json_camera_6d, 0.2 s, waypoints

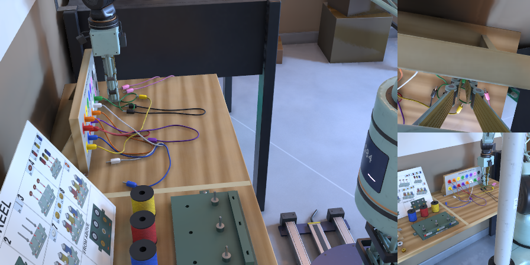R -283 -127 1532, 2 83 55, -14 -55 83, 11. Base. Camera 766, -2 -83 -56
{"arm": {"position": [-0.283, -0.127, 1.532], "rotation": [-0.990, 0.092, -0.106, -0.139, -0.546, 0.826], "gripper": 0.011}, "base": [0.000, 0.000, 0.000]}

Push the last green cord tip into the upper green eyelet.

{"arm": {"position": [-0.278, -0.128, 1.531], "rotation": [-0.990, 0.091, -0.107, -0.139, -0.547, 0.825], "gripper": 0.000}, "base": [0.000, 0.000, 0.000]}
